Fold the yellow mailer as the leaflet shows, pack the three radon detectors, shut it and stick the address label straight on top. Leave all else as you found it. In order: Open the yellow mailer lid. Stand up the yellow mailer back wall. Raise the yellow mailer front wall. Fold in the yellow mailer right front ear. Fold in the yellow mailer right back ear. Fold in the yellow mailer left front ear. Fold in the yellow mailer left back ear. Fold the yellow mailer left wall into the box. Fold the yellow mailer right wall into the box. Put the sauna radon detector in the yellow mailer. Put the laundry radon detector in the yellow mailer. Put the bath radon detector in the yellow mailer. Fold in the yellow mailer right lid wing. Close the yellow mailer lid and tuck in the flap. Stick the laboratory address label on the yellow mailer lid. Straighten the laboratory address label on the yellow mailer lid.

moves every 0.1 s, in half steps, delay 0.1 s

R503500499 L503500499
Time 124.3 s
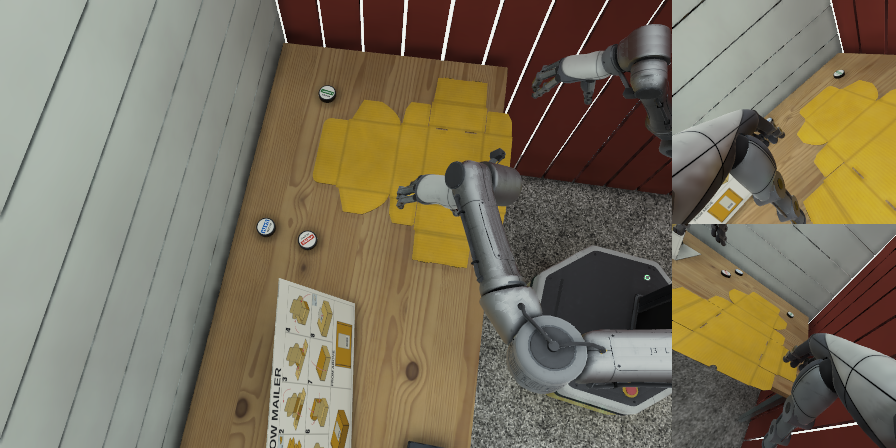C570 R615794433500600500405500531104t509490633i525612635m507613635r489613631e692810412 L532789365500600500595500469104t509510633i525388635m506387635r489387631e564717272

hold
L506504500503496497500
L513510500507492490500
L520514502511488480500e501510498
L527518507515482473500e501512498
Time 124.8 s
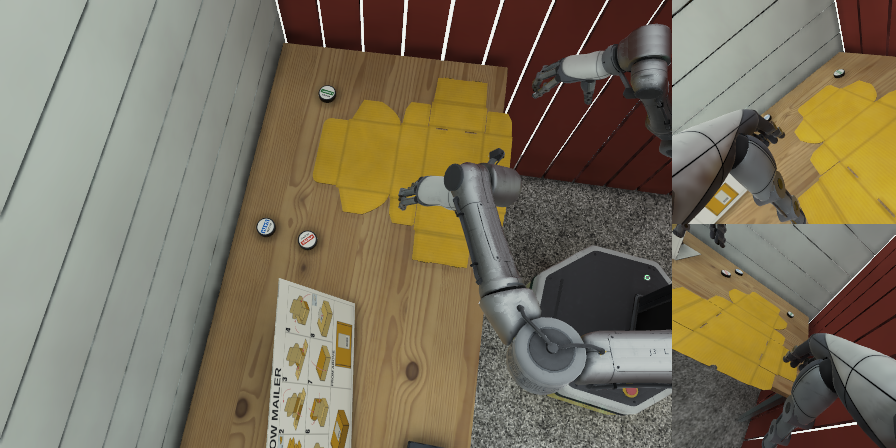C570 R615794433500600500405500531104t509490633i525612635m507613635r489613631e692810412 L535791365507600504596494474104t509510633i525388635m506387635r489387631e564719271

L535518515521478467500e501518496
L544516527528476459500e502524494
L554508542536472453500e502524492
L559496559542470446500e503532497
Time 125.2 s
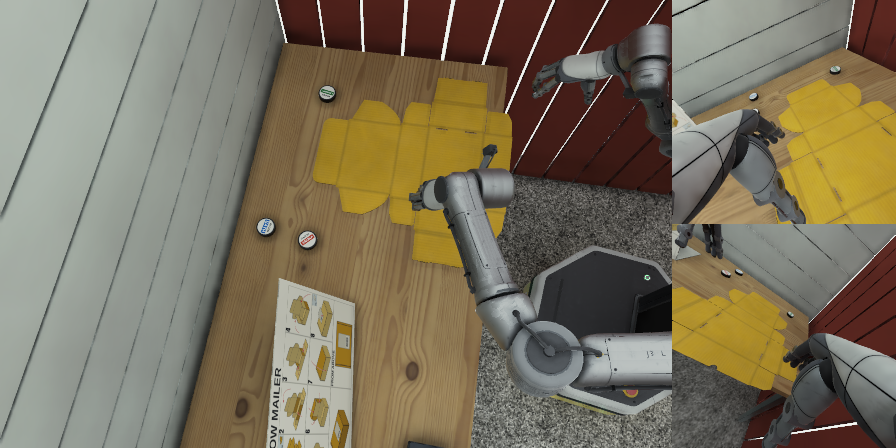C570 R615794433500600500405500531104t509490633i525612635m507613635r489613631e692810412 L544793372532591526595470488104t509510633i525388635m506387635r489387631e564723270

L561482572546466441500e504536499
L552464580550460434500e505542504
L538448584555454427500e507542498
L516432583558446424500e508548501
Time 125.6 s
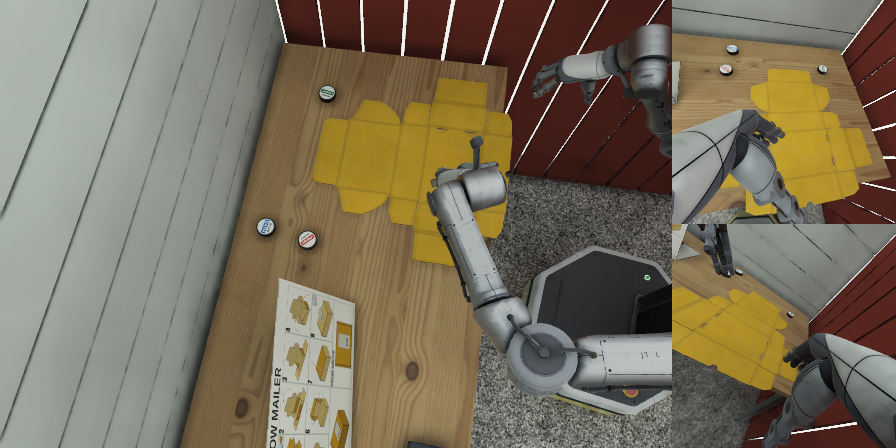C570 R616794433500600500405500531104t509490633i525612635m507613635r489613631e692810412 L556785390553554565574433495104t509510633i525388635m506387635r489387631e565730271

L487422574558438418500e510552501
L455420561558432411500e511552497
L421426544557426407500e513554500
L388442521554422404500e515556499
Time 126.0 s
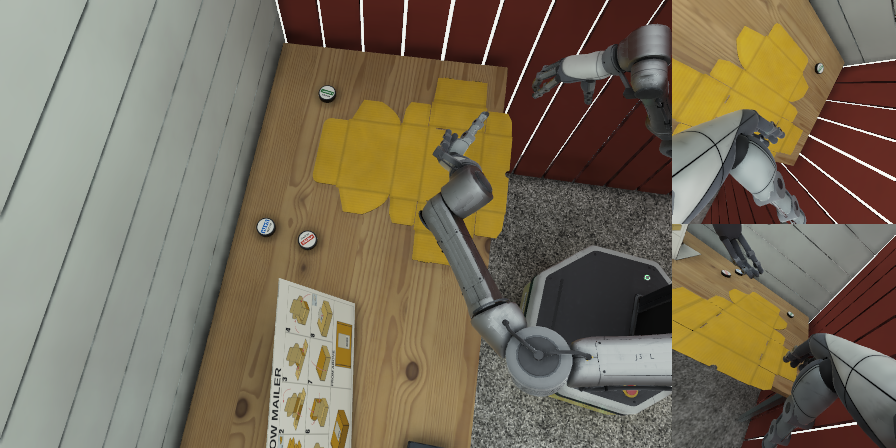C570 R616794433500600500405500531104t509490633i525612635m507613635r489613631e692810412 L546767405528493596526404486104t509510633i525388635m506387635r489387631e567740271

L359464495551418399500e519560500
L342494470548414396500e521560500
L332524448547410391500e522558505
L333542438551404386500
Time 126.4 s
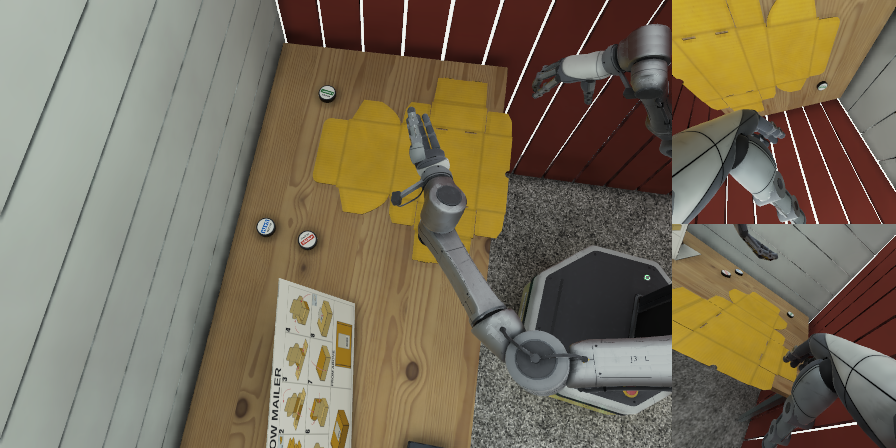C570 R616794433500600500405500531104t509490633i525612635m507613635r489613631e692810412 L511763400453467582473417452104t509510633i525388635m506387635r489387631e571750272

L353542449556400384500
L392534472558402384500e521538572
R502500501 L440530498556410390500e520526588
L485542514551420393500e522518595
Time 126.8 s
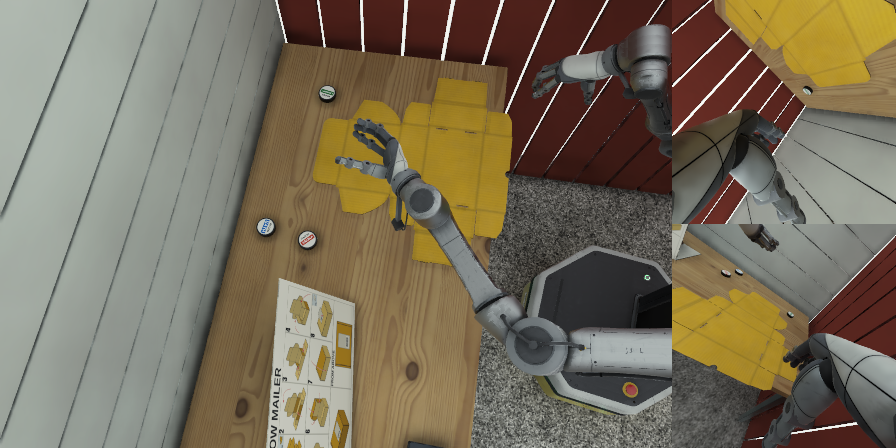C570 R615794433500600500405500531104t509490633i525612635m507613635r489613631e692810412 L485772391403510524474472408104t509510633i525388635m506387635r489387631e575758284

L522554524546426397500e526512595
L554566528539432397500
L581574530534438395500
L593580525534444393500
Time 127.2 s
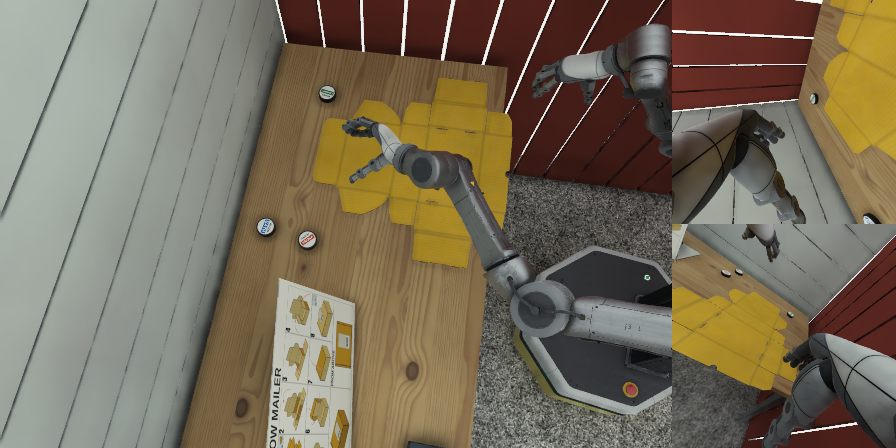C570 R615794433500600500405500531104t509490633i525612635m507613635r489613631e692810412 L494789394432573493516506401104t509510633i525388635m506387635r489387631e580760302

L573578507536458402500
L533566481539472424500e517524505
L495550463542480448500e511528485
L479538455541482465500e508528475
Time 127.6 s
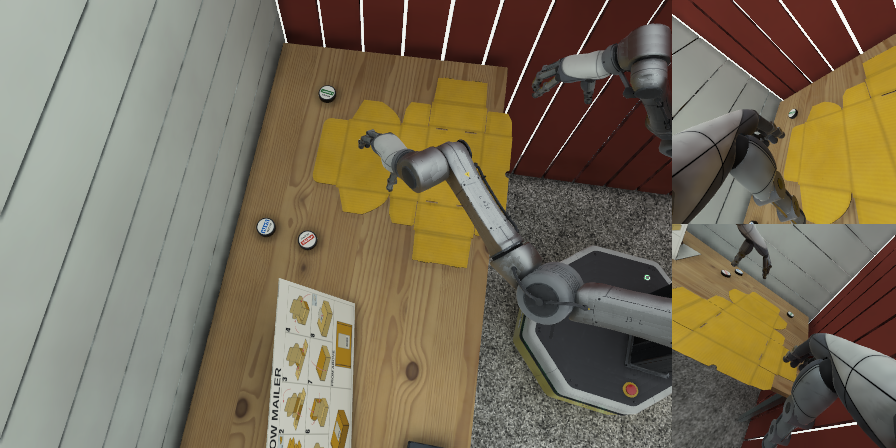C570 R615794433500600500405500531104t509490633i525612635m507613635r489613631e692810412 L505804393483598508544515412104t509510633i525388635m506387635r489387631e584765305

L476528457535484476500e505524472
L479520462529486482500e504520476
L481514469523488486500e504514482
L486510477516492490500
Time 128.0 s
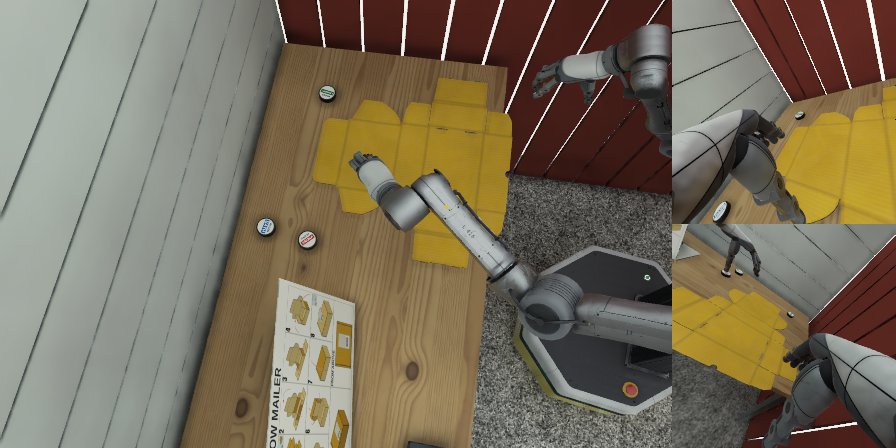C570 R615794433500600500405500531104t509490633i525612635m507613635r489613631e692810412 L501809387496596529556526421104t509510633i525388635m506387635r489387631e585769299

L494504487508496496500
L500502494503498499500
hold
hold
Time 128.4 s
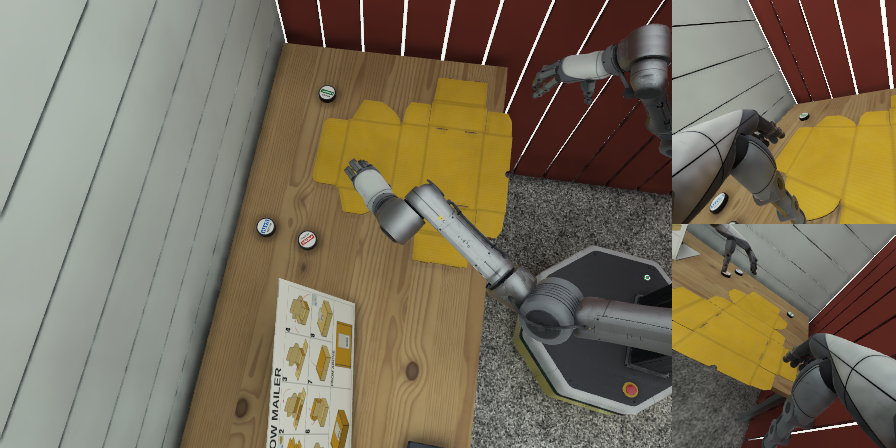C570 R615794433500600500405500531104t509490633i525612635m507613635r489613631e692810412 L500810385498595532558528424104t509510633i525388635m506387635r489387631e586770298

hold
hold
L503498499
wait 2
R498500499
R482504505499500502500t500501500i500499500m500499500r500499500
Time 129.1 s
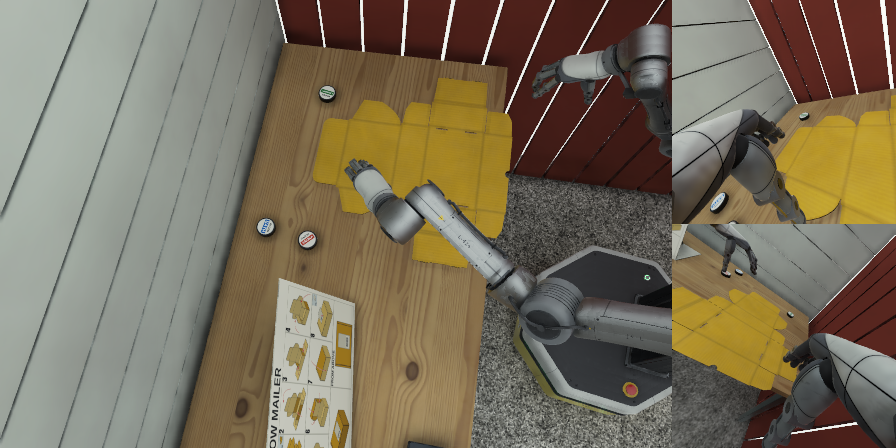C570 R615794433500600500405500531104t509490633i525612635m507613635r489613631e692810412 L500809385498595532558527424104t509510633i525388635m506387635r489387631e586770298

R460510512501502504500m500498500r500498500
R439516518500504506500t500504501i500498501m500498500r500498500 L503500499
R425520524499504508500i500497500
R414522527499504510500i500498501r500498500
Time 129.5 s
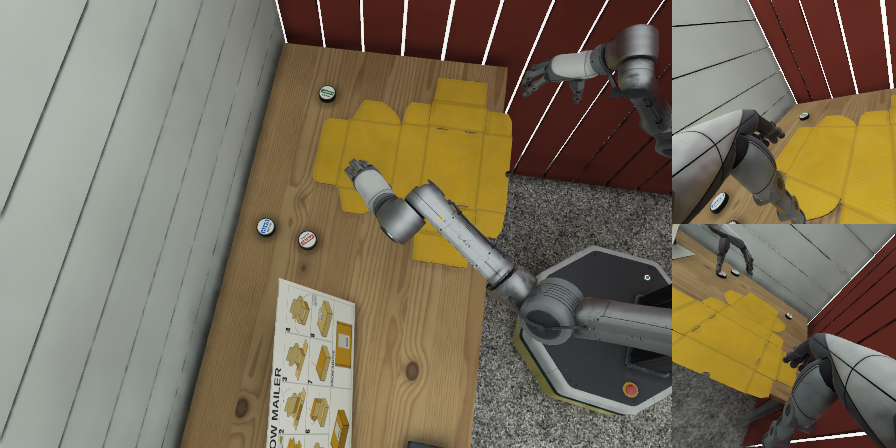C570 R606796436497600499405498532102t509493634i525610635m507611635r489611631e687809413 L500809385498595532558527424104t509510633i525388635m506387635r489387631e586770298

R407522529499504510500t500507501i500496501m500498500r500496500 L503498499
R404524530499504510500t500500499i500499500m500499500r500499500
R402524531501504511500t500502499i500497499m500496500r500497500
R404524532501506511500i500498499m500495500r500497500
